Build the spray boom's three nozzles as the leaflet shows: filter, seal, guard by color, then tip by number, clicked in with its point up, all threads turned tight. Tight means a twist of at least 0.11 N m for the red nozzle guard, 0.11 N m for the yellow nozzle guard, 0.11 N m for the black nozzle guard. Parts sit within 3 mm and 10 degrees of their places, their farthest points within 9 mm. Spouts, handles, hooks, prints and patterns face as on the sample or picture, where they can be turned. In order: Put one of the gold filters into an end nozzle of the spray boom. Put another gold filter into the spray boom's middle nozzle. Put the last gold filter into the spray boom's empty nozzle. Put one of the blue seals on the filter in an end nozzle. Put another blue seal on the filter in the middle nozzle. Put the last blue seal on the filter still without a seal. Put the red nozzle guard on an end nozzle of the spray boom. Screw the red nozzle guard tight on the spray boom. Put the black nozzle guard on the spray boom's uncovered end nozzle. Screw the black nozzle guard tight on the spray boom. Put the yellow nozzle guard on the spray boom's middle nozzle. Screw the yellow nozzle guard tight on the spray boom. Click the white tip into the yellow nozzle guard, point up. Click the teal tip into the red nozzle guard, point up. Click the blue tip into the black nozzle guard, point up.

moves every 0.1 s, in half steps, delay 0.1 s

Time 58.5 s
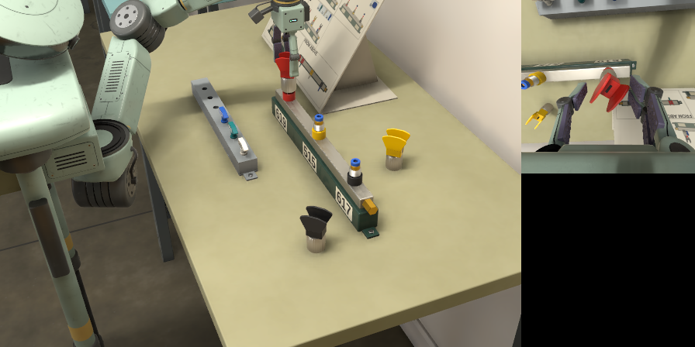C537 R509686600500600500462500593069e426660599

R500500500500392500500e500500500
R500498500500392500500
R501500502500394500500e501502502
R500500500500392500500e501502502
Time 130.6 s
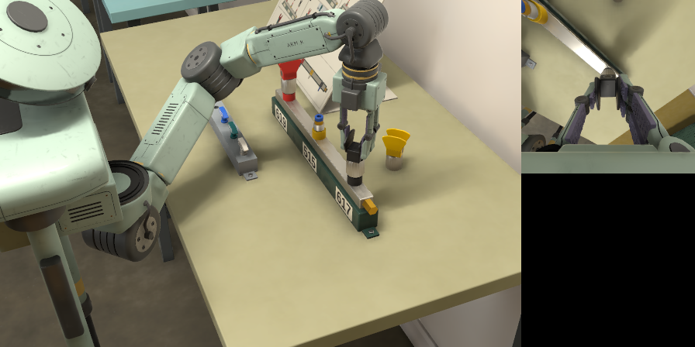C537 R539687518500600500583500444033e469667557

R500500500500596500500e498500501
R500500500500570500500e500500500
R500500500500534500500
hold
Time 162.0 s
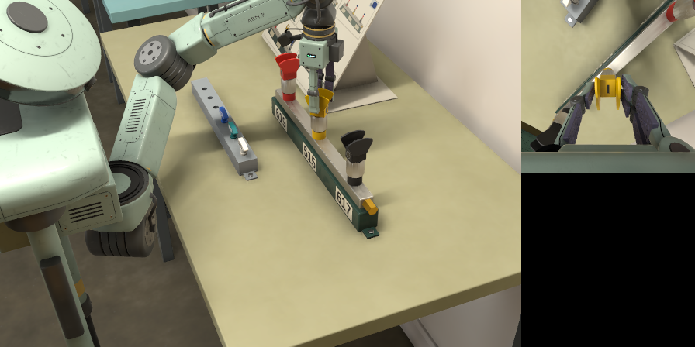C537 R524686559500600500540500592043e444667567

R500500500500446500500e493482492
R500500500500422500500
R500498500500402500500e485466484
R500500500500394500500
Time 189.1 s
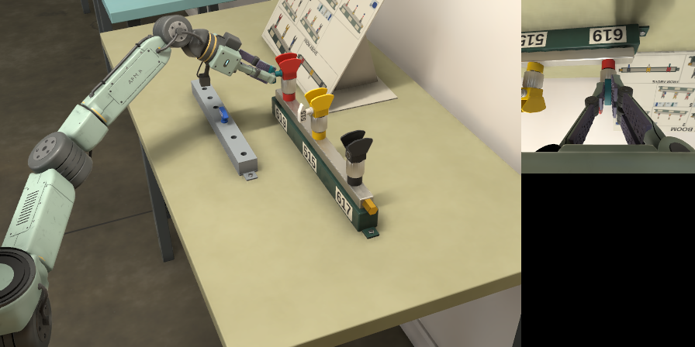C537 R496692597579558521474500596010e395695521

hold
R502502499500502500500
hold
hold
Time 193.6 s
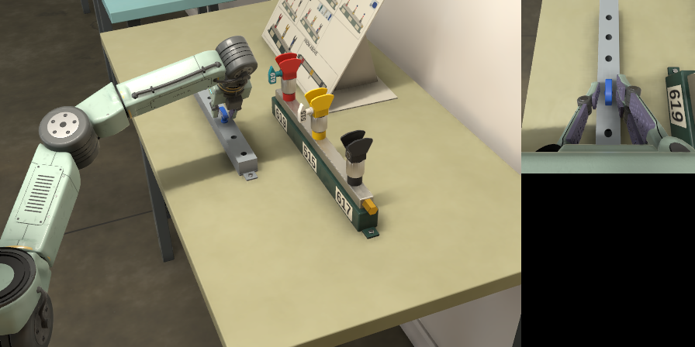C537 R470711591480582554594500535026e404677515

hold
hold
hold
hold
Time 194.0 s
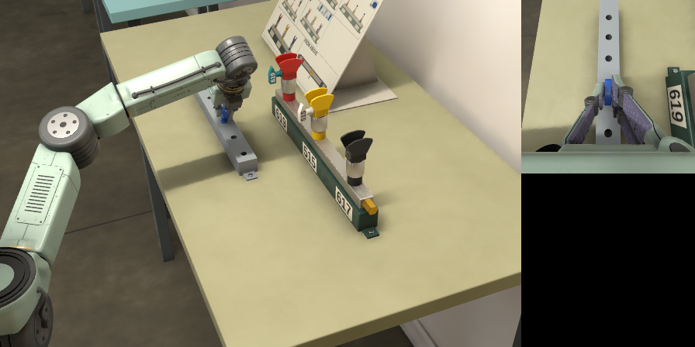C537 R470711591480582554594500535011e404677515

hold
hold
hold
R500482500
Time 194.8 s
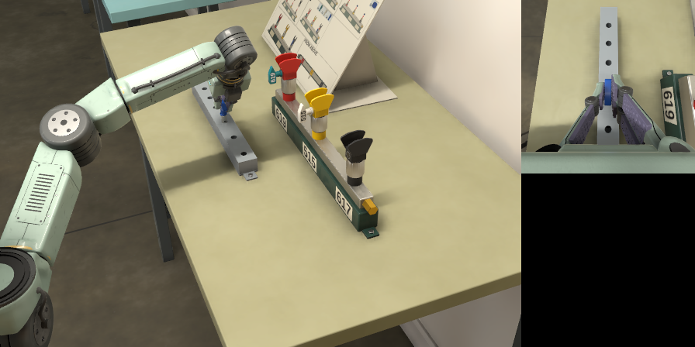C537 R470703591480582554594500535010e407672513

R528464450490490496500
R539476424478476489500
R545486409467462483500
R548494405457450474500
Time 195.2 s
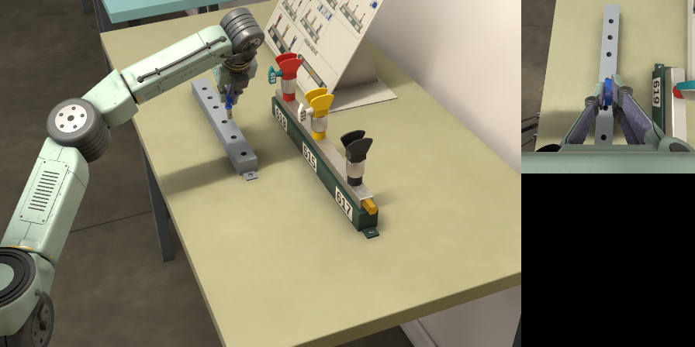C537 R475696581479587545590499543010e413670511

R550498405452440465500
R549500407454436456500e517506500
R549500412459438452500e459514523
R549498412465436445500e414530543
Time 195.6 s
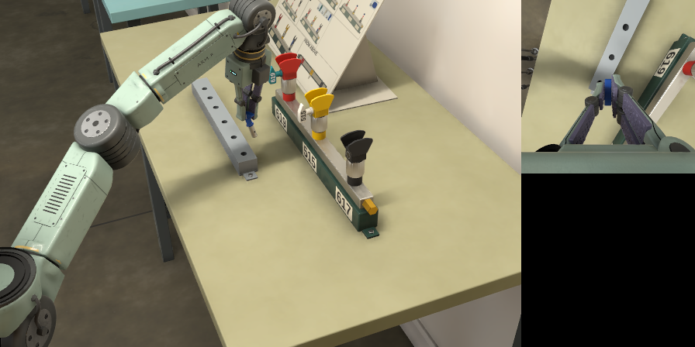C537 R486695561492599509565498576010e424671508

R550498414471436443500e388546549
R548496414476438441500e380556544
R549494412483438436500e376562534
R548494414491438435500e381558521
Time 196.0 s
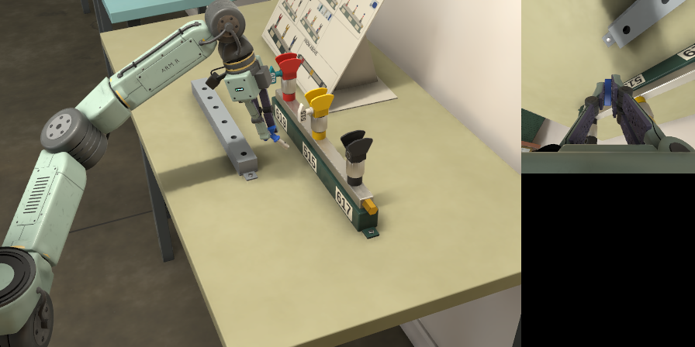C537 R498694540538592495517498598010e396683518

R548492416498440436500e402540509
R551492413505446442500
R552494415509456451500
R550496420507470465500
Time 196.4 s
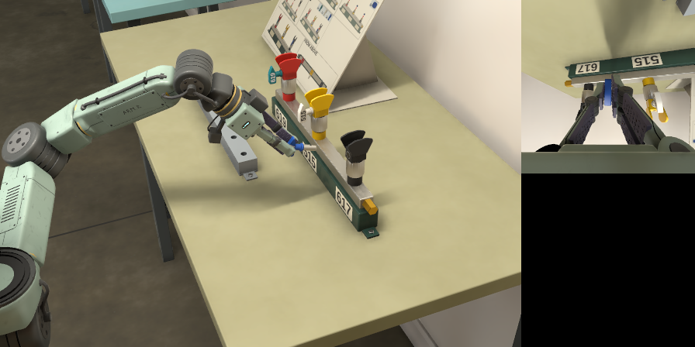C537 R508693523570568520474498597010e383687519

R545496435504482479500e529478497
R537498457e533476496
R526500479501498497500e527488498
R513500490e515498500
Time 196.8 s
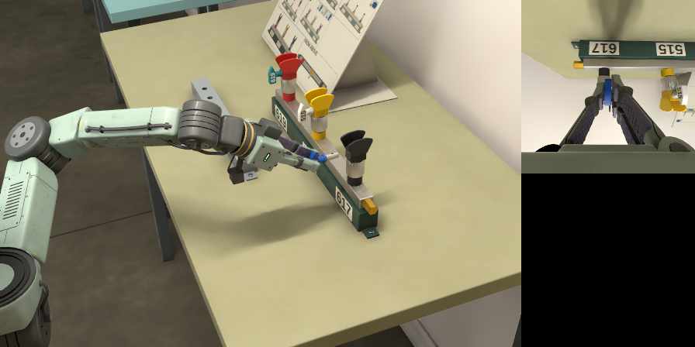C537 R517692511576558531463499593010e389683518

R506500498
hold
R500500500
hold
R506500504
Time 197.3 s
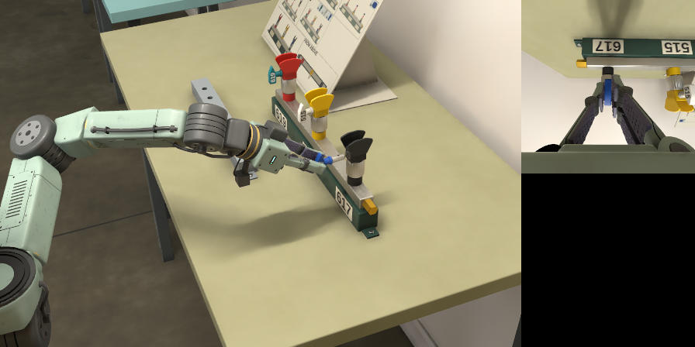C537 R518692510576557531463499593010e390683518

R513500506
R518500508
R520498507
R517498506
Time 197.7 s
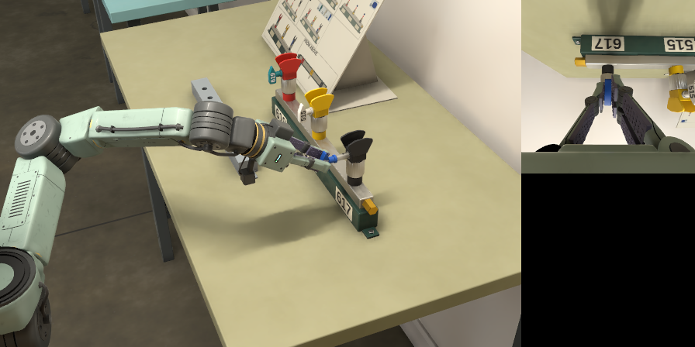C537 R522692511576557531463499593010e393683518

R516500507
R509500505
hold
R500500500499498498500
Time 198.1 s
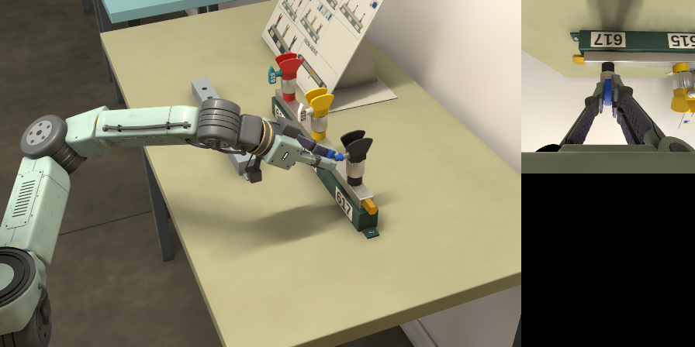C537 R524692512576557531463499593010e395683518

hold
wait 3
R499498503
hold
hold
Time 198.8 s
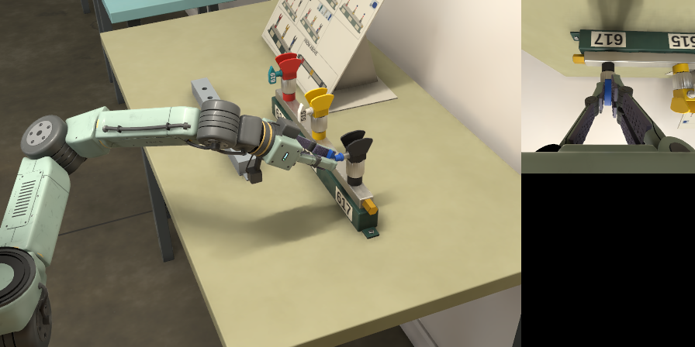C537 R524692512576557531463500593010e394683519

R509498505
R516500509e512494497
R519500510
R519500510
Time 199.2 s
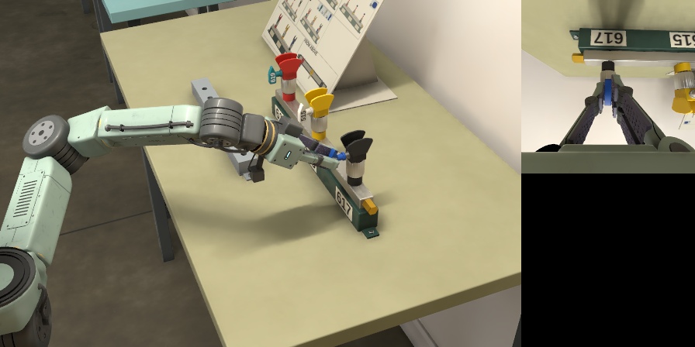C537 R526692513576557531463500593010e396683518

R517500510
R519500510
hold
hold
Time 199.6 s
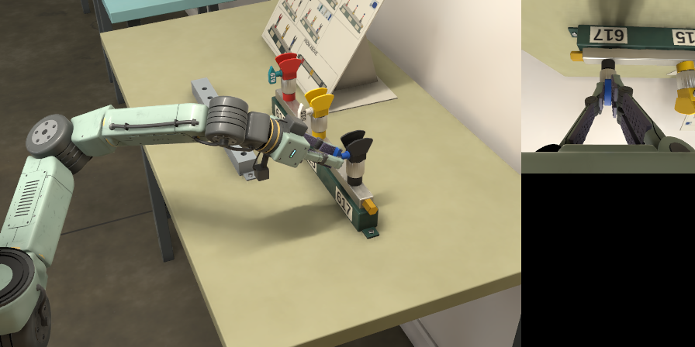C537 R527692514575558531462500593010e398683518

R508502510501506497500
R501500508501510497500
R500500506
hold
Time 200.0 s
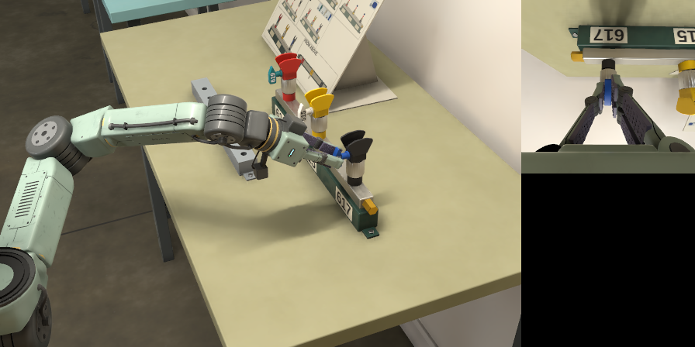C537 R527692514577558528465500594010e397684519

hold
R502500506502502499516
hold
hold
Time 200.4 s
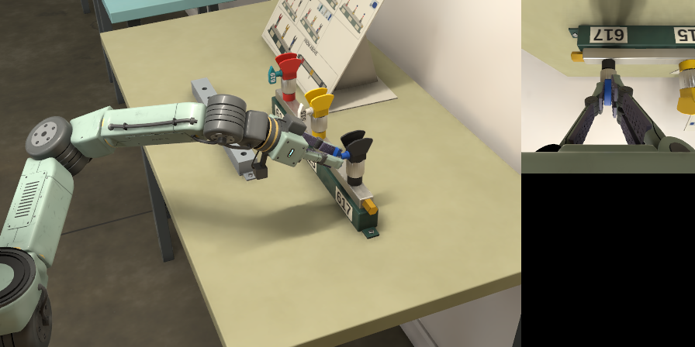C537 R527692514577557528466500594012e397684519

R501502502500502500500
hold
hold
R490500496500500500534
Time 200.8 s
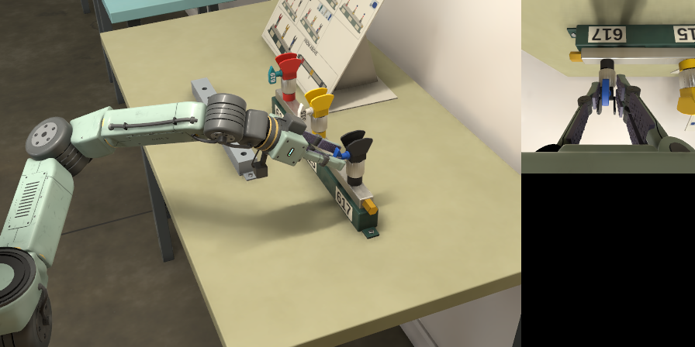C537 R527692514577557528466500594026e396685519

R475500491e476494499
R464496480
R464494465
R475490448
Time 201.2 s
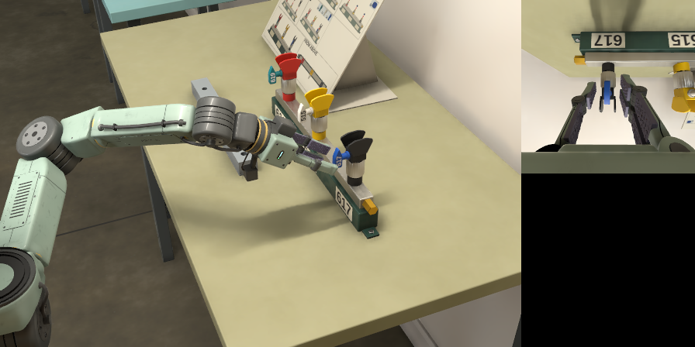C537 R522692511577557528466500594044e392684519

R492482426e513470490
R508474411e531456486
R514474404e545458484
R515474408e560482489
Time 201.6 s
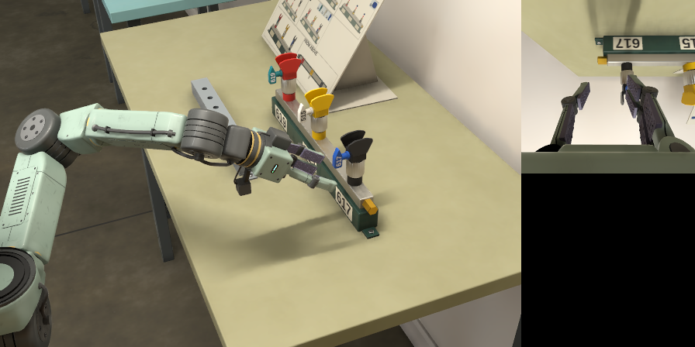C537 R521687493577557528466500594060e396676516

R514476415e568498492
R511480431e564508494
R509486451e550508495
R505492474
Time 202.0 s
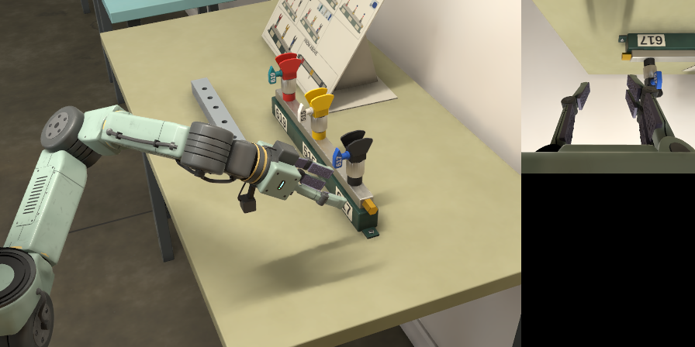C537 R523683478577557528466500594060e409677514

R503496490
hold
hold
hold
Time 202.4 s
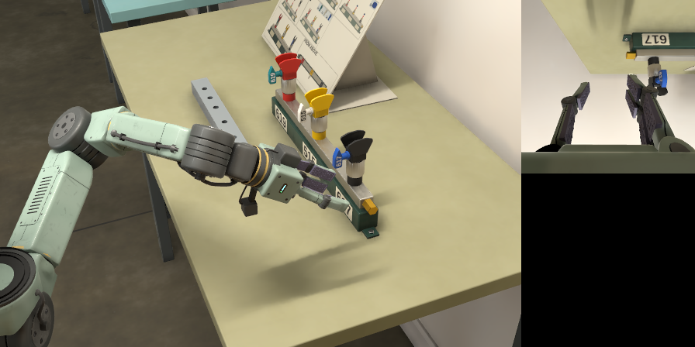C537 R523682476577557528466500594060e410676514

hold
hold
hold
hold
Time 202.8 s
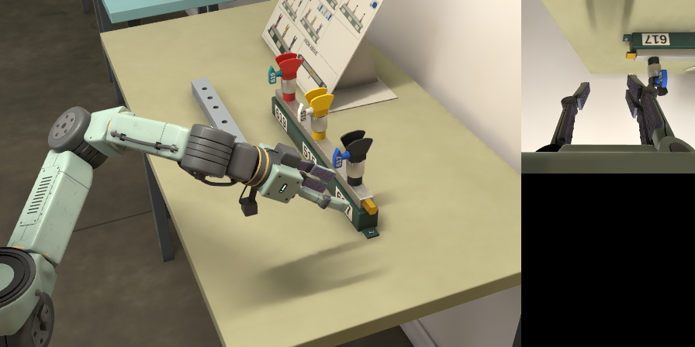C537 R523682476577557528466500594060e410676514

hold
hold
hold
hold
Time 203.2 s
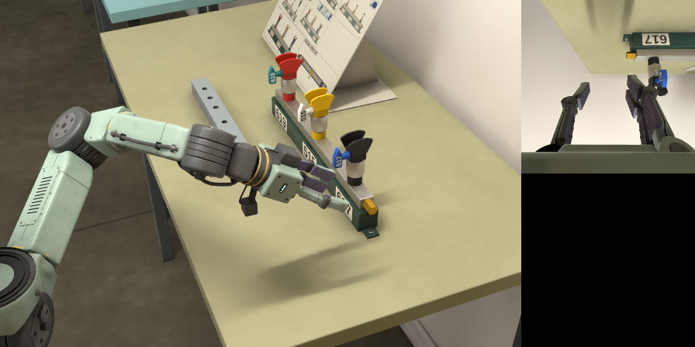C537 R523682476577557528466500594060e410676514

done
